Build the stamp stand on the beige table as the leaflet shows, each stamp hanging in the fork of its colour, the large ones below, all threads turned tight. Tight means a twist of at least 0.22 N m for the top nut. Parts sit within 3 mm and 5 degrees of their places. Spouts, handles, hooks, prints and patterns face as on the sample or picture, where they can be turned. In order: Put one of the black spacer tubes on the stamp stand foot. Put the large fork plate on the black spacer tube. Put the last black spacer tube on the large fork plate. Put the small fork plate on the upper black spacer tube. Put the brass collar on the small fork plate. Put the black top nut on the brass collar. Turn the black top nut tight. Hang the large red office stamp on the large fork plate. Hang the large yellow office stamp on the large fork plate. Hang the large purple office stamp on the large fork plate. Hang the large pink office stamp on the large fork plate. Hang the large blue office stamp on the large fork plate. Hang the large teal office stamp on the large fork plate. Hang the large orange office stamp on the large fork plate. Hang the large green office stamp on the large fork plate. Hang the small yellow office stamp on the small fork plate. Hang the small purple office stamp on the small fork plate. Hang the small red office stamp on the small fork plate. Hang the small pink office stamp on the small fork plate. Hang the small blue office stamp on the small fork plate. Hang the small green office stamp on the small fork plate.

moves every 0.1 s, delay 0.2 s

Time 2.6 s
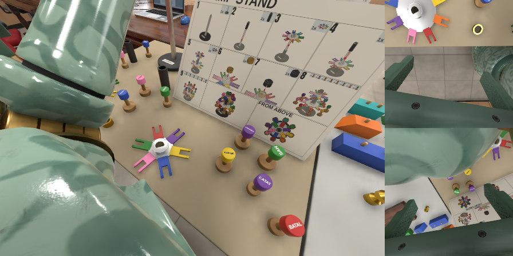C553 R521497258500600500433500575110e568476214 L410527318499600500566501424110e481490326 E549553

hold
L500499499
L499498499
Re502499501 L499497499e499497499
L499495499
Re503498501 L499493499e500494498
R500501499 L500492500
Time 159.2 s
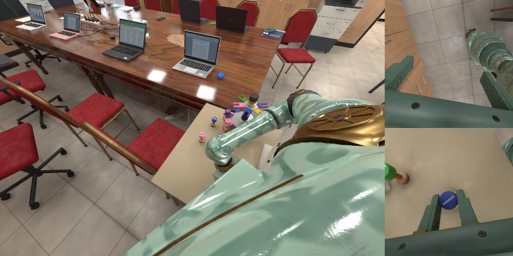C553 R542647283540585465434500425026e584572324 L380530178499600500581501559110e403499242 E463553

hold
R500495499
R500489500
R499479501
R497470505
R492466516500499500500
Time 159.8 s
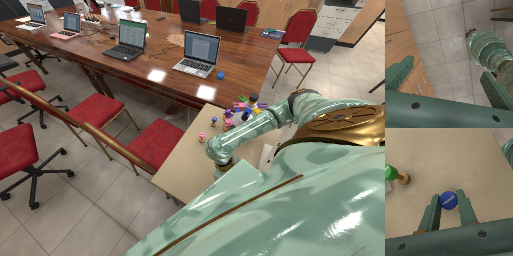C553 R542645283540585465434500425026e585571324 L380530178499600500581501559110e403499242 E463553

R486467528500498500500
R481472539500496499500
R478477547500495499500
R477480551500495500500
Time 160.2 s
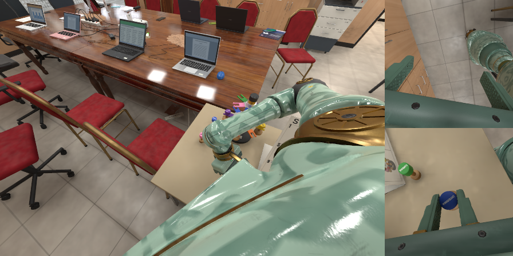C553 R539632289540585466435500424026e584564328 L380530178499600500581501559110e403499243 E463553

R478482552500495500500e482491511
R483488554500495500500e484495508
R489494555501496500500
R493499558501497500500
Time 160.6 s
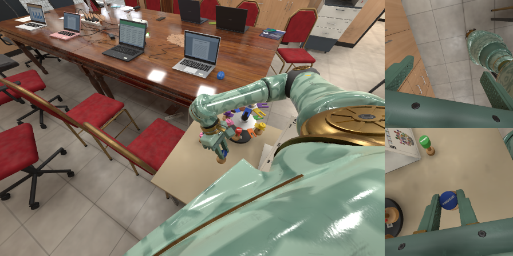C553 R530623310542585468440500420026e577559333 L380530178499600500581501559110e403499242 E463553

R495501559
R496502559501498500500
R496502560501497500500
R496502559
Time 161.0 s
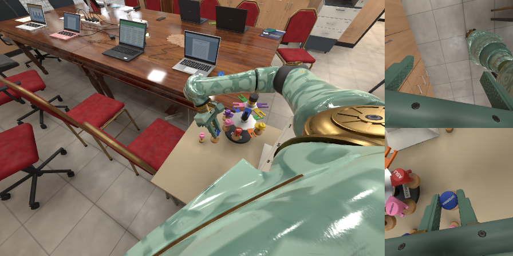C553 R526622334544584469444499417026e571558336 L380530178499600500581501559110e403499242 E463553

R496502560502498500500
R498503559502498500500e464510502
R503503556502497500500e462511501
R517504545e475509500
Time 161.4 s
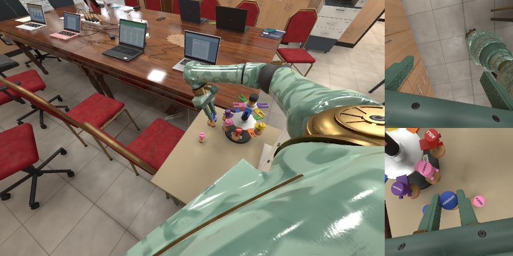C553 R524622359544585470446499416026e560559338 L380530178499600500581501559110e403499242 E463553

R531506534
R546507526501499499500
R554508520
R557508517
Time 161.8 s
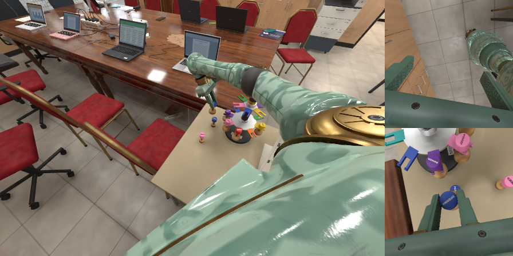C553 R530624379544585472448499415026e549562338 L380530178500600500581501559110e403499242 E463553

R552507515
R540505511
R526503507
R513502503
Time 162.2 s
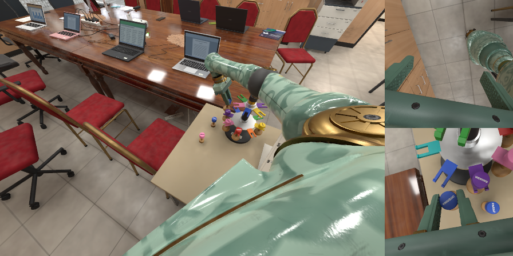C553 R551627387545585472448499415026e555562338 L379530178499600500581501559110e403499242 E463553

hold
R501500500
hold
hold
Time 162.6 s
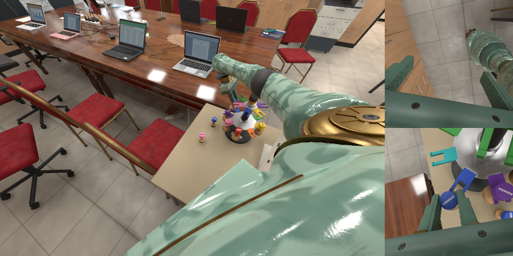C553 R558628389545585472448500414026e557563338 L380530178499600500581501559110e403499242 E463553

R501500496
R503500490
R505501485
R505502483
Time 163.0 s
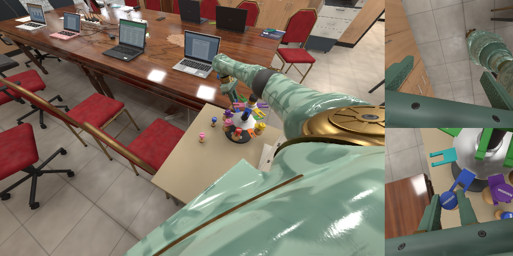C553 R559628388545585473448500414026e558563337 L380530178500600500581501559110e403499242 E463553

R504502486
R503502490
R502504495
R501505498
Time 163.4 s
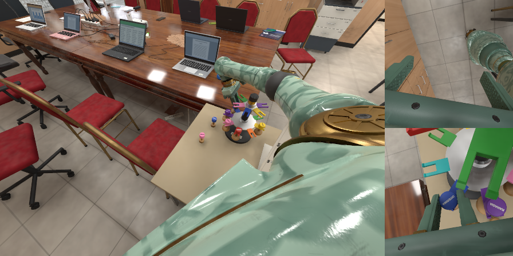C553 R560629382545585473448500414026e568563335 L380530178499600500581501559110e403499243 E463553

hold
hold
hold
hold
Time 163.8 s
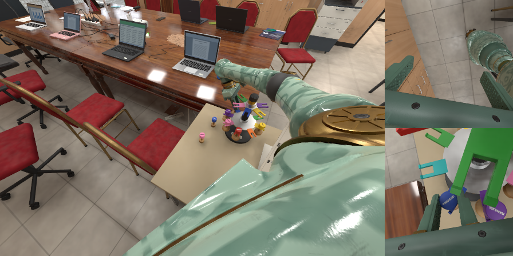C553 R560631381545585472448500415026e569564335 L380530178499600500581501559110e403499242 E463553

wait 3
R501499500500500500514
hold
hold
R500500499
R499498500
R497494501
R493486504500500500503
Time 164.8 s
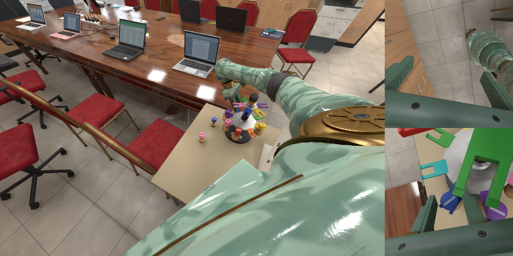C553 R561631381545585472448500415040e569564335 L380530178499600500581501559110e403499242 E463553

R488478507
R482468510501501501505
R477458513502502502500
R475453514502503502500
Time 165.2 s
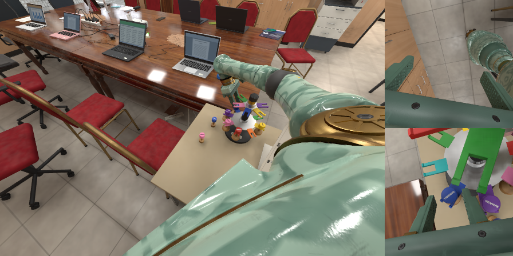C553 R558625383545585472448500414043e567562336 L380530178499600500581501559110e403499242 E463553

R475451514502503503500e481469511
R489457508502503502500e496466507
R511468497502502502500e522475500
R533481486501502502503e544487491
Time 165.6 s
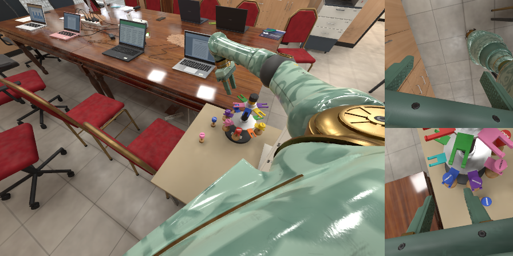C553 R548606389541587473445500416048e561552340 L380530178499600500581501559110e403499242 E463553

R549490478e557494482
R556494474500501501500
R558495473500501501500
R558495472500501501500
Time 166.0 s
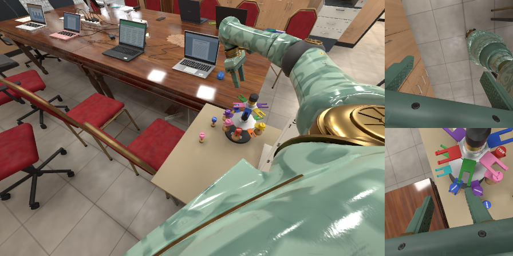C553 R558597384539589475443501418051e576544337 L379530178499600500581501559110e403499242 E463553

R558495473500501501500
R559495473500502501500
R559494473
R558494474500501500500
